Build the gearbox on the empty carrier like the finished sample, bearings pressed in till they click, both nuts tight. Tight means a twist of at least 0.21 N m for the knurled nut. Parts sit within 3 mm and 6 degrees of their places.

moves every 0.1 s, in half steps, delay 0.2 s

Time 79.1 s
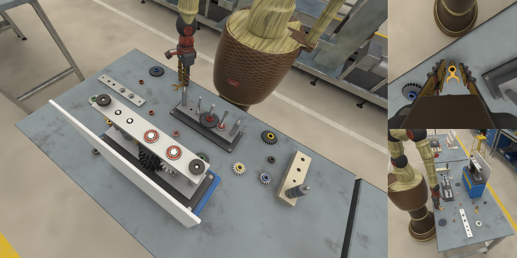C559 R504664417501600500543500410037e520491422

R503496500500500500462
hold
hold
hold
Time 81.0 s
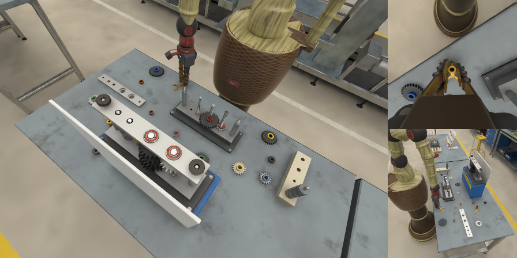C559 R504664417500600500543500410020e520491421

R504444498499474501500
R505420494500450500500
R508410488500430500500
R510410480500418500500
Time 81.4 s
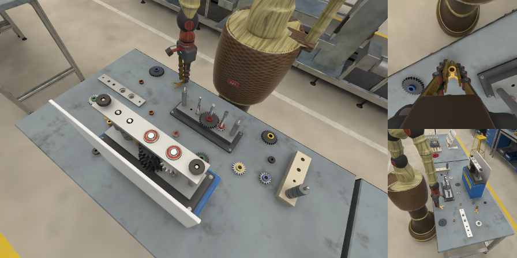C559 R504656417500600499555500416020e524487422

R514416470501414499500
R516426458501414499500
R520434448500416500500
R524444438499416499500
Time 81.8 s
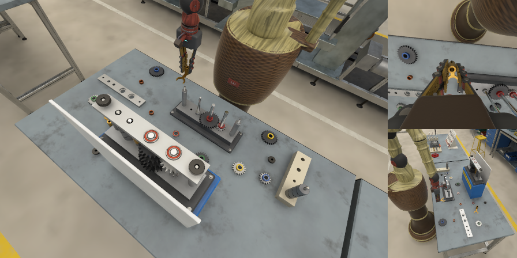C559 R506638411499600500592501461020e539472423

R528450428499414499500
R533458419500414497500
R535464410500414497500
R535472408499418499500
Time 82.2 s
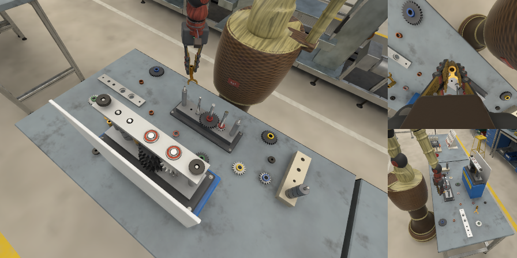C559 R511627398499600501597501522020e551465419

R532474411497422497500
R528480431497438497500
R520484451497456497500
R510490477499476499500
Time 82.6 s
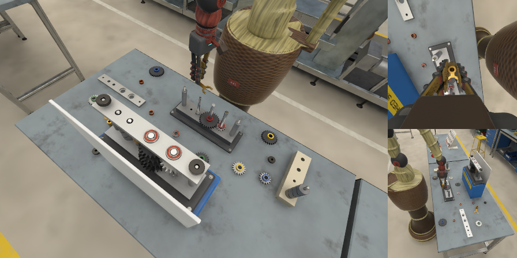C559 R518622379499600501569500572020e558462413

R503494494499492499500
hold
hold
hold
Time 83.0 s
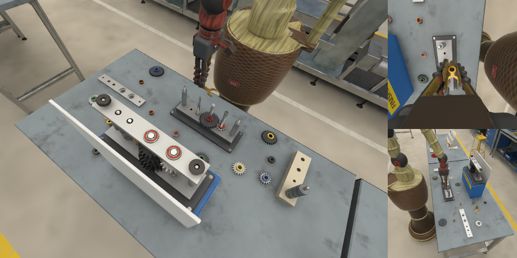C559 R520620374500600500558500582020e560462411

hold
R500498503
hold
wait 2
R500500482
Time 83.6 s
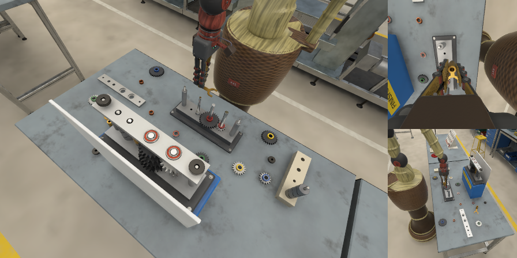C559 R520621374500600500558500582020e559462411

R502504459
R502506448
R502506453500498500500
R500510473
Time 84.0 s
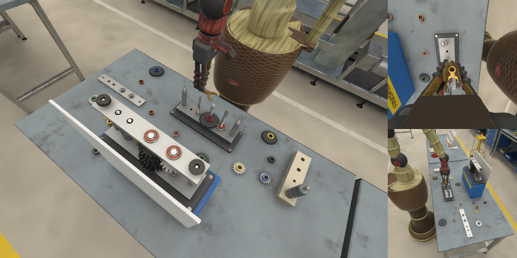C559 R520622368500600501558500581020e558463408

R501512493
R500510503
R500508506
R500508503
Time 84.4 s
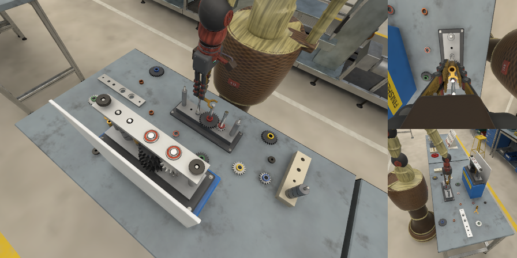C559 R521625363500600501557499582020e556465403

R500508500
R500504500
R500500503
hold
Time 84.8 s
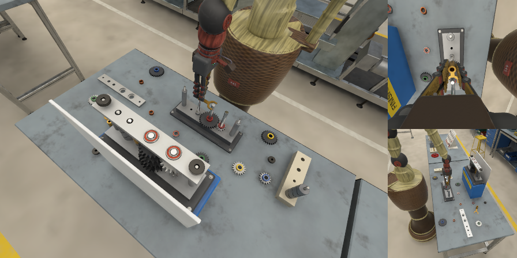C559 R521627363500600501557500582020e555467402

hold
hold
hold
R500518503
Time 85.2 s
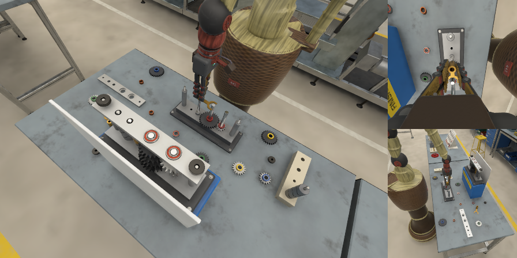C559 R521627363500600500557500582020e555467402

R500540503
R500556503
R500558500
R501556501
